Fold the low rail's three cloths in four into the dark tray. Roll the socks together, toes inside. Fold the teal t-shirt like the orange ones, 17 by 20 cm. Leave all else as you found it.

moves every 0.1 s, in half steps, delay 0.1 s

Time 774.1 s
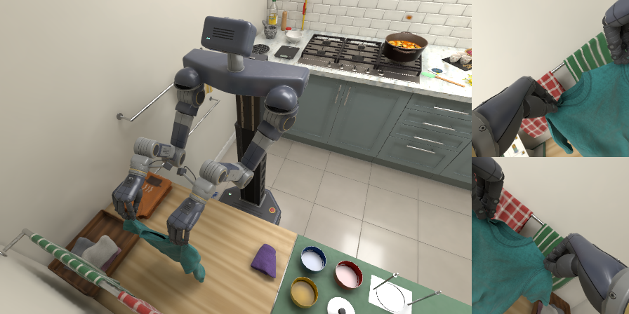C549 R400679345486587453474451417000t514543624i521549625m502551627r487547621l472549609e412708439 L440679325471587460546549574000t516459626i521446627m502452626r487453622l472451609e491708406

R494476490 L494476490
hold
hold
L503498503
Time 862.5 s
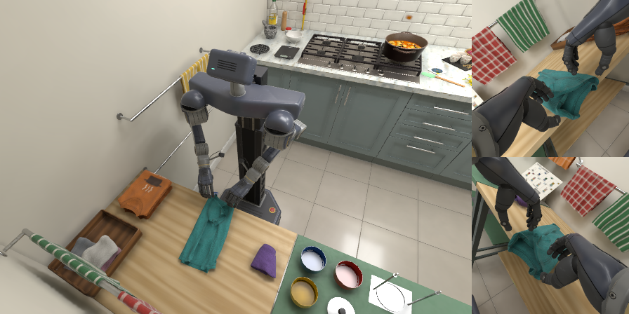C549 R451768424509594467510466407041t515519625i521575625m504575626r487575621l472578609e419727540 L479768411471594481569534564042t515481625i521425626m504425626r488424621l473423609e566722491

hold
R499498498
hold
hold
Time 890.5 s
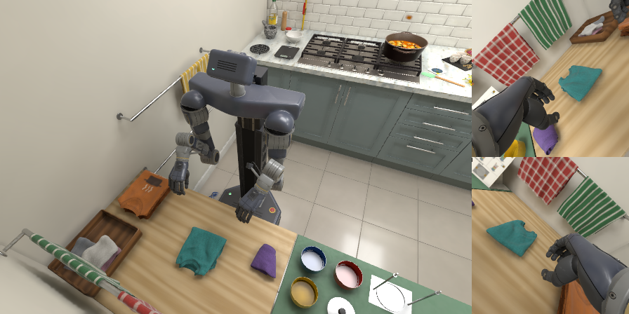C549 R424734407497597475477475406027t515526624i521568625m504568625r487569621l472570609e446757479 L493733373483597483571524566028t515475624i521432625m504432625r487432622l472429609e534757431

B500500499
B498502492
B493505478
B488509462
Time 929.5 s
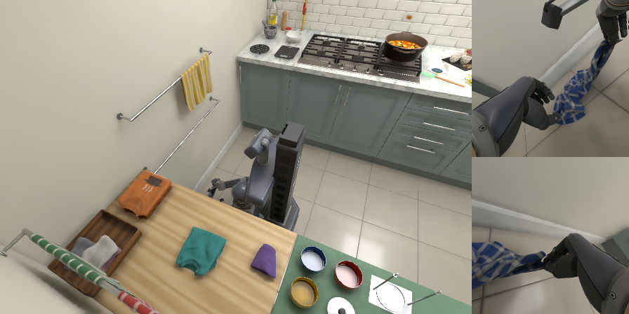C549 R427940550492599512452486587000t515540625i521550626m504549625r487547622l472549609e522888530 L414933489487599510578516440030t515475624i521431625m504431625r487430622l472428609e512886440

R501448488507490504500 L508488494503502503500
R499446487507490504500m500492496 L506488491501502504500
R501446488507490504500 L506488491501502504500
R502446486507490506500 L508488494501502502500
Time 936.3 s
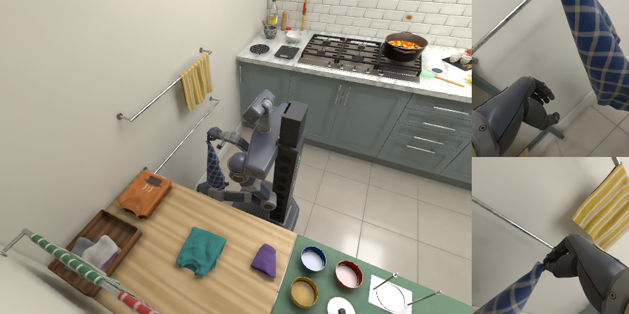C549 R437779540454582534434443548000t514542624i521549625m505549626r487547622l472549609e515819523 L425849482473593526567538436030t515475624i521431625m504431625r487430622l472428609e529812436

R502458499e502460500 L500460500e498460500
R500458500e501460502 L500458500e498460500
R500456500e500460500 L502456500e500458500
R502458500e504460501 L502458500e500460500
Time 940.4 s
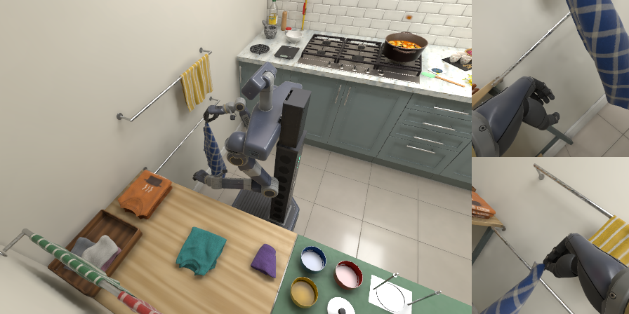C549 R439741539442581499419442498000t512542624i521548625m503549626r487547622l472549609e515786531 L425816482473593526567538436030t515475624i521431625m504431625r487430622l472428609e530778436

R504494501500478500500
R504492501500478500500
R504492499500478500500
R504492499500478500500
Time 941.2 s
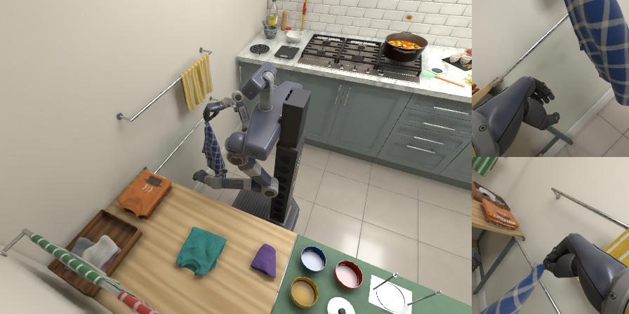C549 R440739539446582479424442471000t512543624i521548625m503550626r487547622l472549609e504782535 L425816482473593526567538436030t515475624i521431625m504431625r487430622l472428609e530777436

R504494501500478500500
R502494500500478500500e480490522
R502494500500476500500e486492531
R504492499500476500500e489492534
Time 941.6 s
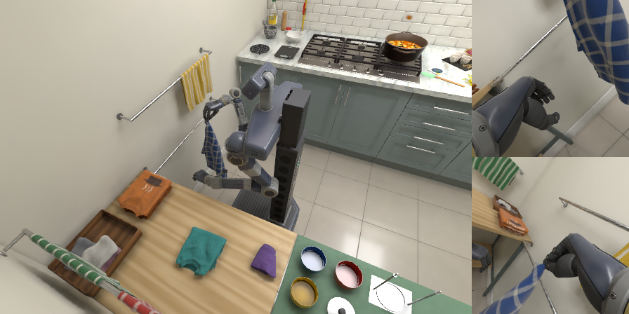C549 R441737539450582471430442458000t512543624i521548625m503550626r487547622l472549609e498779538 L425816482473593526567538436030t515475624i521431625m504431625r487430622l472428609e530777436

R504492499500478500500e490492532
R502494500500478500500e492492533
R502494500500478500500e494492532
hold
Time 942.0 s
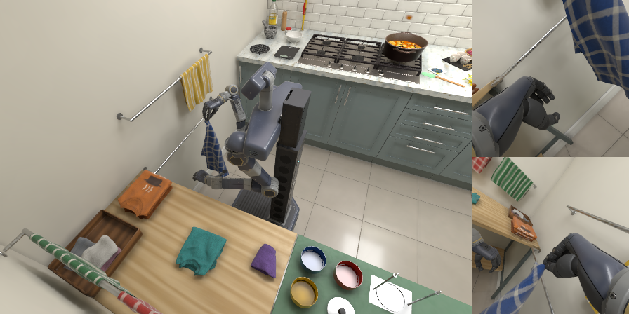C549 R441736539456582463438442446000t512543624i521547625m503550626r487547622l472549609e496777546 L425816482473593526567538436030t515475624i521431625m504431625r487430622l472428609e530778436

hold
hold
hold
hold
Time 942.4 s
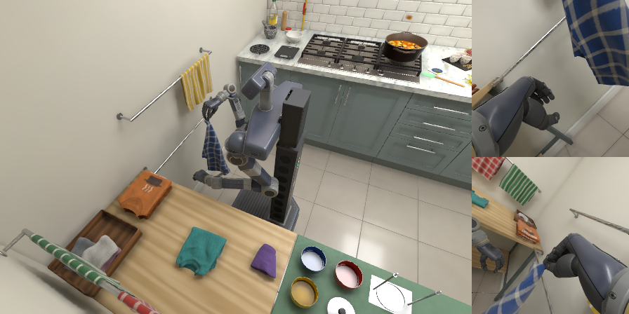C549 R442736539458582460441442443000t512543624i521547625m503550626r487547622l472549609e496776548 L425816482473593526567538436030t515475624i521431625m504431625r487430622l472428609e530777436

R503500497
R503500497500498500500
hold
L500498500
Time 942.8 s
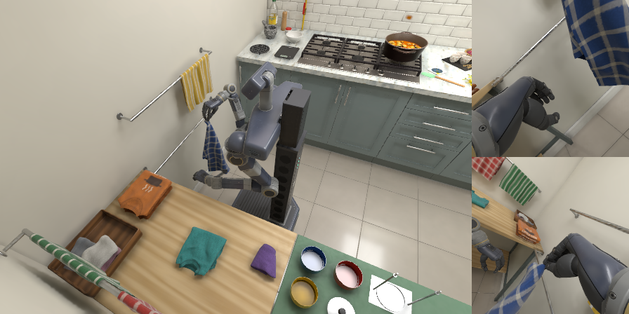C549 R442736538459582460442442443000t512543624i521547625m503550626r487547622l472549609e496777548 L425816482473593526567538436030t515475624i521431625m504431625r487430622l472428609e530777436

hold
hold
hold
hold
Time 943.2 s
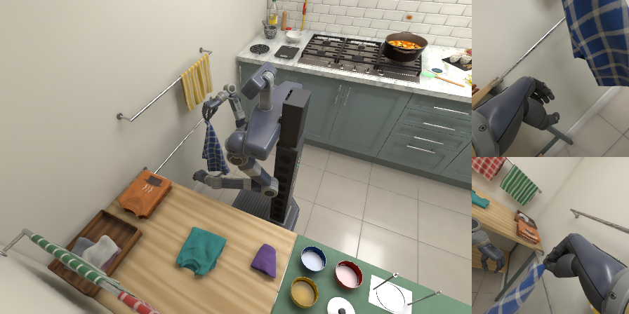C549 R442736538459582460442442443000t512543624i521547625m503550626r487547622l472549609e496776548 L425816482473593526567538436030t515475624i521431625m504431625r487430622l472428609e529777436

hold
hold
hold
hold
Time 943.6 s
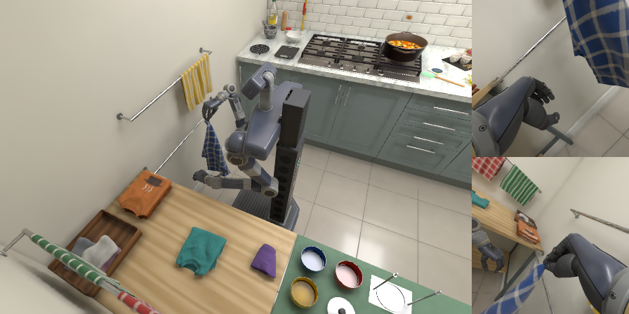C549 R442736538459582460442442443000t512543624i521547625m503550626r487547622l472549609e496776548 L425816482473593526567538436030t515475624i521431625m504431625r487430622l472428609e529777436

hold
hold
hold
hold
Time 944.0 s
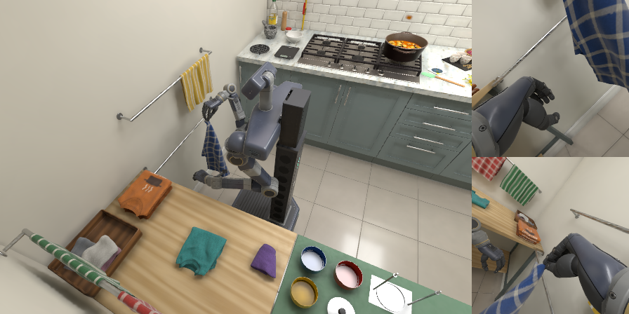C549 R442736538459582460442442443000t512543624i521547625m503550626r487547622l472549609e496776548 L425816482473593526567538436030t515475624i521431625m504431625r487430622l472428609e529777436

hold
hold
hold
hold
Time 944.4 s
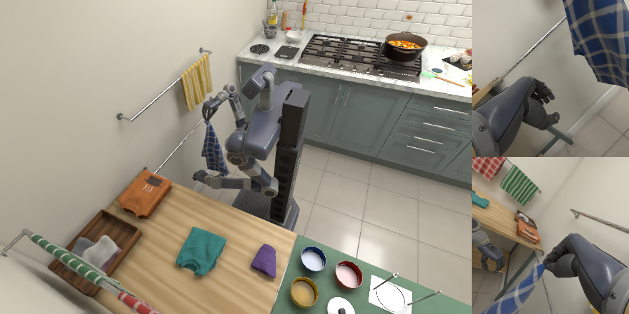C549 R442736538459582460442442443000t512543624i521547625m503550626r487547622l472549609e496776548 L425816482473593526567538436030t515475624i521431625m504431625r487430622l472428609e529777436

hold
hold
hold
hold
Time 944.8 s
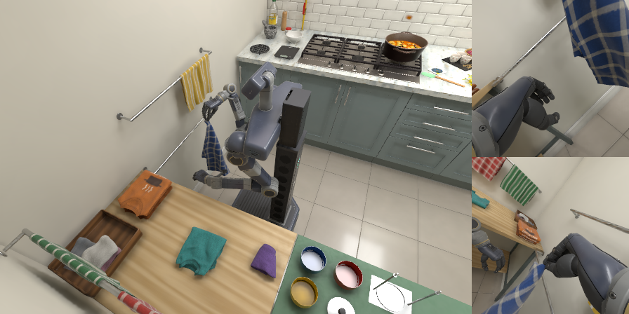C549 R442736538459582460442442443000t512543624i521547625m503550626r487547622l472549609e496776548 L425816482473593526567538436030t515475624i521431625m504431625r487430622l472428609e529777436

hold
hold
hold
hold
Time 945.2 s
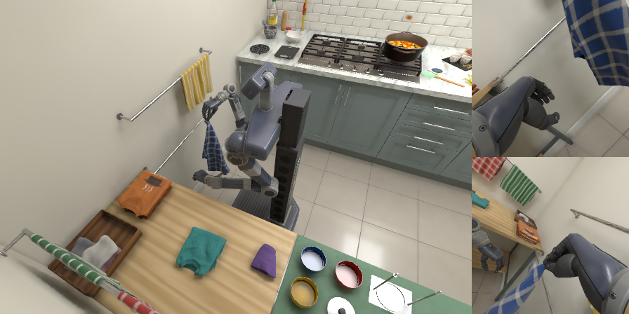C549 R442736538459582460442442443000t512543624i521547625m503550626r487547622l472549609e496776548 L425816482473593526567538436030t515475624i521431625m504431625r487430622l472428609e529777436

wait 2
R502494500 L502494500
R502486500e500490502 L502488500e500490500
R502480499e502482500 L502482499e498480500
R502474499e502476499 L502476499e498474500
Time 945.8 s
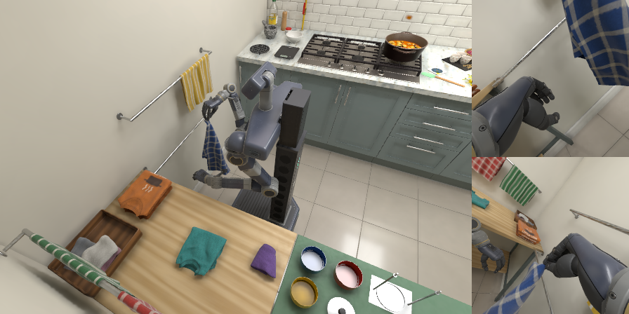C549 R442735538459582460442442443000t512543624i521547625m503550626r487547622l472549609e495775548 L425815482473593526567538436030t515475624i521431625m504431625r487430622l472428609e530777436

R502470499e502470499 L502470499e498470501
R502464499e502464499 L500464500e498464501
R502458499e500460500 L500458500e498460501
R502452500e496456501 L502452500e498460500
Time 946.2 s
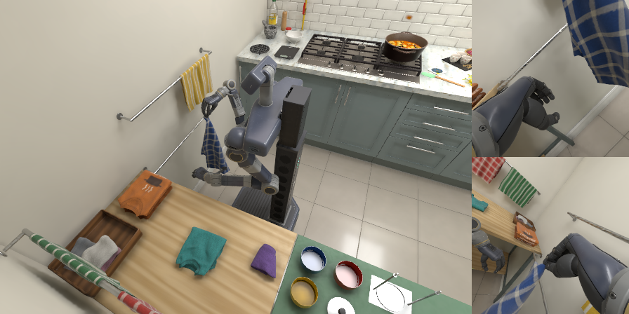C549 R442728538459582460442442443000t512543624i521547625m503550626r487547622l472549609e495769548 L425808482473593526567538436030t515475624i521431625m504431625r487430622l472428609e530770436

R502448500e491452504 L502448500e500460500
R502450500e493456502 L502452499e498460501
R502456499e498458501 L500456498e498462501
R502460499e500460500 L500458500e498462500
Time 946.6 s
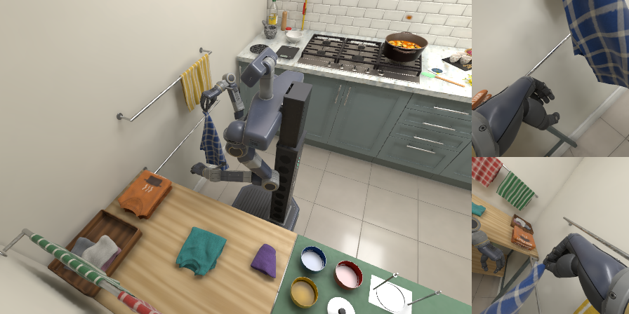C549 R442717538459582460442442443000t512543624i521547625m503550626r487547622l472549609e494758549 L425797482473593526567538436030t515475624i521431625m504431625r487430622l472428609e530760436

R502460499e500460500 L500458500e498462500
R502462499e502462499 L502462499e500462500
R502460499e502462500 L502462499e500462502
R502460500e502462500 L502462499e498462501
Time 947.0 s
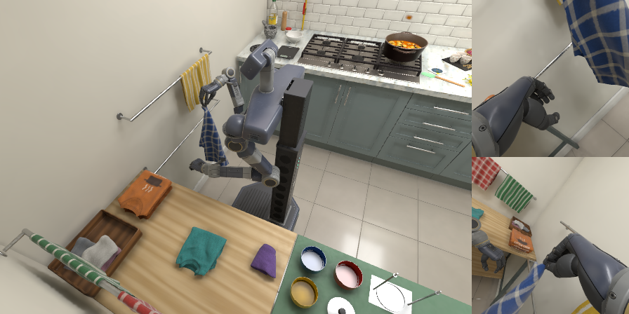C549 R442708538459582460442442443000t512543624i521547625m503550626r487547622l472549609e494750549 L425788482473593526567538436030t515475624i521431625m504431625r487430622l472428609e530752436

R502460500e500460500 L502458500e498462500
R502460500e500462498 L502460500e498462500
R500460498e502462499 L500462500e498462500
R500458498e500460500 L500460498e498460501
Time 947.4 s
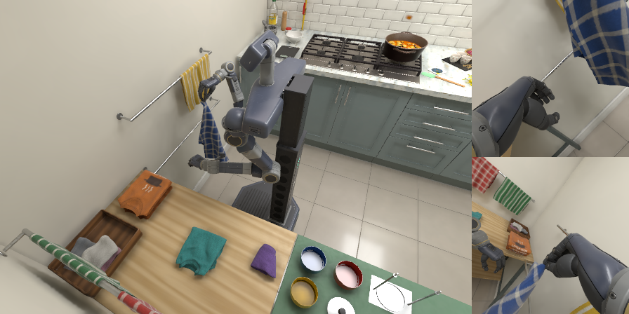C549 R442699538459582460442442443000t512543624i521547625m503550626r487547622l472549609e494741549 L425779482473593526567538436030t515475624i521431625m504431625r487430622l472428609e530743436

R502460499e500460500 L502458499e498460500
R504460499e500462498 L502460499e500462500
R502460499e500462500 L502462500e498462501
R502460500e502462500 L502460500e498462501
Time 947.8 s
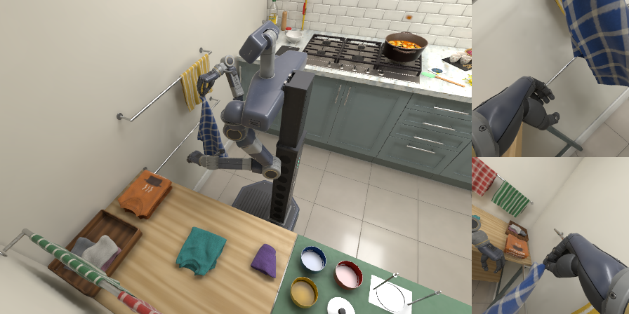C549 R442691538459582460442442443000t512543624i521547625m503550626r487547622l472549609e494732549 L425770482473593526567538436030t515475624i521431625m504431625r487430622l472428609e530734436

R502460500e502462500 L500460498e498462500
R502458499e498460500 L500458498e498462500
R502458499e498460500 L502458500e498462500
R502460499e500460500 L502460500e500462500
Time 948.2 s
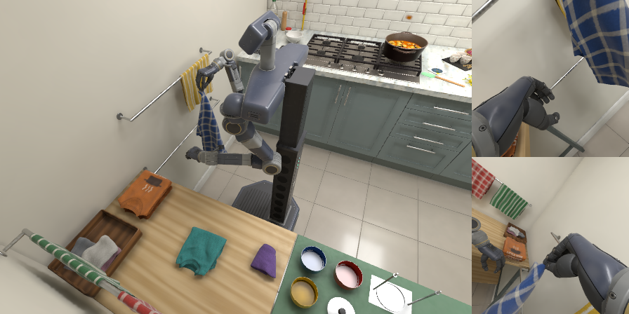C549 R442682538459582460442442443000t512543624i521547625m503550626r487547622l472549609e494723549 L425762482473593526567538436030t515475624i521431625m504431625r487430622l472428609e530725436

R502460499e502462500 L502462499e500462502
R502462499e502462499 L502462499e500462502
R502462500e502462499 L502462500e498462500
R502460500e500460500 L502460500e498462500
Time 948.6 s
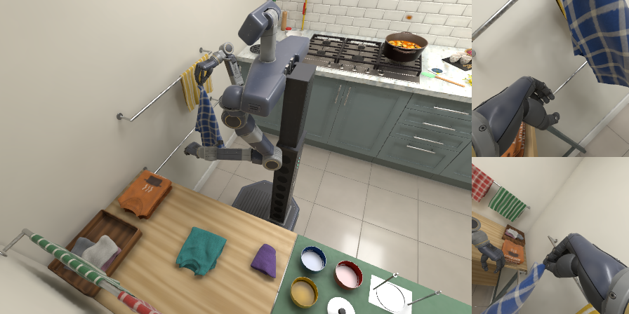C549 R442673538459582460442442443000t512543624i521547625m503550626r487547622l472549609e494714549 L425753482473593526567538436030t515475624i521431625m504431625r487430622l472428609e530716436

R502460499e500460500 L502460499e498462500
R502458499e500460500 L502460499e498462500
R502458499e500460500 L502458499e498462500
R502458499e500460500 L502458499e498462501
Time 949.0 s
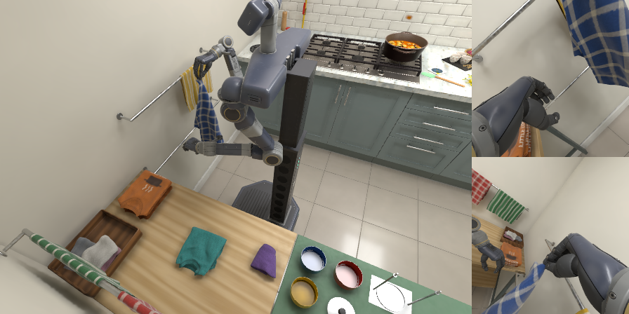C549 R442664538459582460442442443000t512543624i521547625m503550626r487547622l472549609e494705549 L425744482473593526567538436030t515475624i521431625m504431625r487430622l472428609e530707436

R502460499e500460500 L502460500e498462501
R502460499e502462499 L500462500e498462501
R502460500e502460499 L500460498e498460500
R502458500e500458500 L502456499e498460500
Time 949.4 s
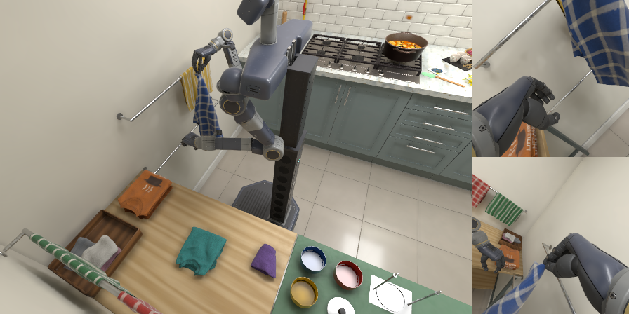C549 R442655538459582460442442443000t512543624i521547625m503550626r487547622l472549609e494697549 L425735482473593526567538436030t515475624i521431625m504431625r487430622l472428609e530699436

R504458499e500460500 L502458499e500460500
R504458499e500460500 L502460499e498460501
R502458499e500460500 L502460499e498460500
R502460499e502462499 L502460500e498462500
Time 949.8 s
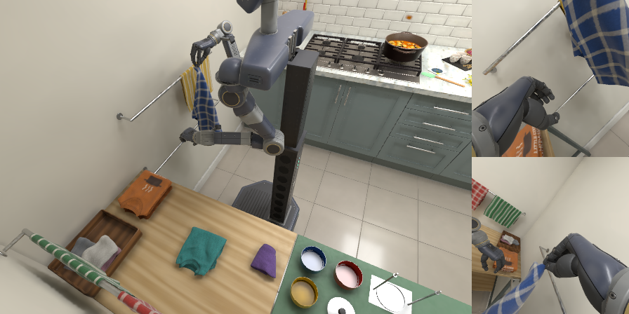C549 R442646538459582460442442443000t512543624i521547625m503550626r487547622l472549609e494687549 L425726482473593526567538436030t515475624i521431625m504431625r487430622l472428609e530689436

R502464499e505464497 L502464500e498462501
R502470499e509466496 L502470500e498462500
R502476499e507474496 L502476499e498470500
R502482499e502482499 L502482499e498482500
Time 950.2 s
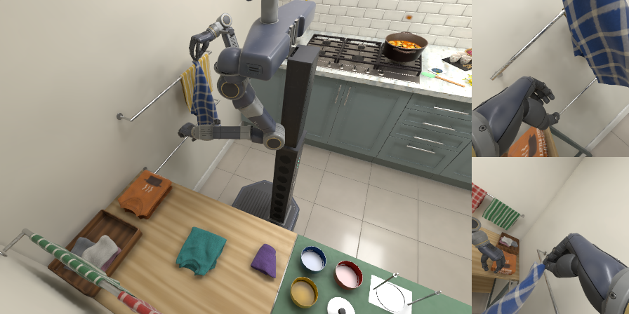C549 R442638538459582460442442443000t512543624i521547625m503550626r487547622l472549609e495679548 L425718482473593526567538436030t515475624i521431625m504431625r487430622l472428609e530680436

R502488499e500490500 L502490499e498492501
hold
hold
hold
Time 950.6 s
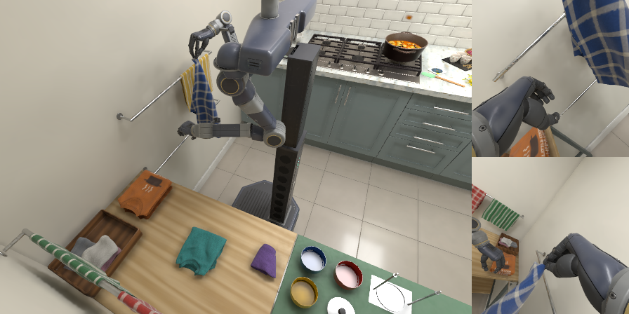C549 R442636538459582460442442443000t512543624i521547625m503550626r487547622l472549609e496677548 L425716482473593526567538436030t515475624i521431625m504431625r487430622l472428609e530677436

Lt500501500i500499500m500499500r500499500l500499500
R504498499500496500500 L500498500505494495500t500510500i500490500m500490500r500490500l500491500
R504498499500494500500e503500511 L498498501513486489500t500514500i500487500m500486500r500488500l500487500
R504500499500494500500e506502516 L498500501516482487500m500489500r500489500
R506502500500492500500e505502514 L498500501513482489500i500495500r500495500
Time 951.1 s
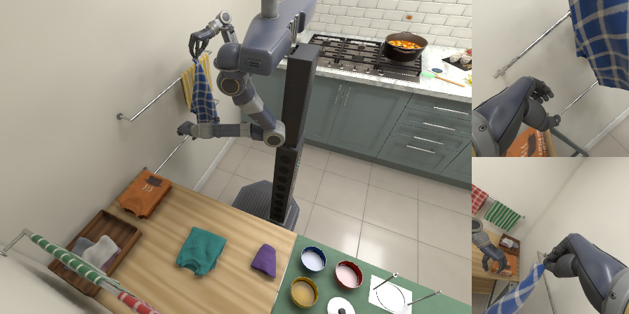C549 R442636538460582459443442441000t512543624i521547625m503550626r487547622l472549609e496677549 L424716482475592529571538441047t515484624i521422625m504422625r487422622l472420609e529678437

R506500500500492500500e503500511 L498500501514484487500l500498500
R505498497500492500500e503500513 L497500503516484487500
R505500497500492500500e505500514 L498502501515482489500
R505500497500492500500e505500512 L498502501514482487500
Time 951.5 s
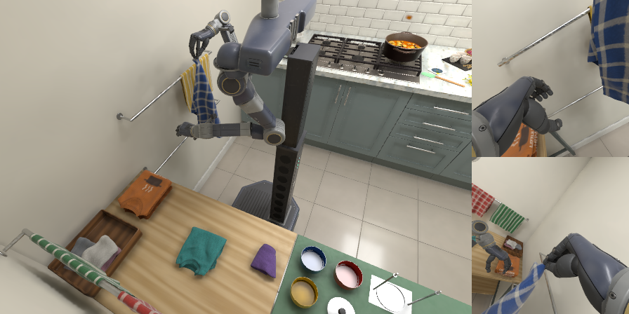C549 R443636538462582457446442438000t512543624i521547625m503550626r487547622l472549609e497677552 L423716483480591536582536455058t515489624i521417625m504417625r487417622l472414609e530678439

R505500497500492500500e503500511 L498500501514484487500
R507500498500492500500e503500511 L498500501515484489500
R504500499500492500500e503500513 L498500501515482489500
R504500499500494500500e505500514 L498500501514482487500
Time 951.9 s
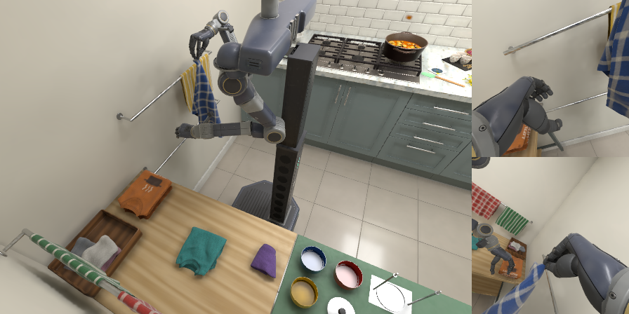C549 R443637537465582454450442435000t512543624i521547625m503550626r487547622l472549609e498677555 L422717484483588544590532471058t515490624i521417625m504417625r487417622l472414609e530677442

R505500497500494500500e505500512 L498502501514484487500
R505500497500492500500e503500511 L498500501513484489500
R505500497500492500500e503500511 L498500501515482489500
R505500497500492500500e503500511 L498502501516482487500e499500504
